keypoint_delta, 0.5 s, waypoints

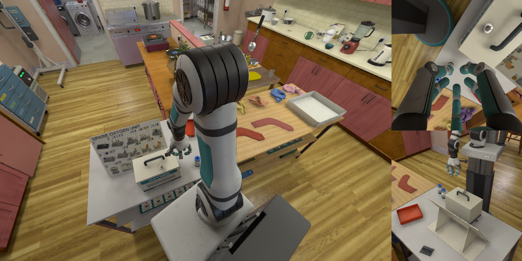R -81 717 433, 0 100 0, -8 0 100, 33, tips 0 -24 147, 23 -8 146, 15 20 147, -15 20 147, -23 -8 146. Base. Camera 1018, 0 77 64, 100 0 0

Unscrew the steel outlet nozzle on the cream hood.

R373543465466499503531499498t500500500i500500500m500500500r500500500l500500500
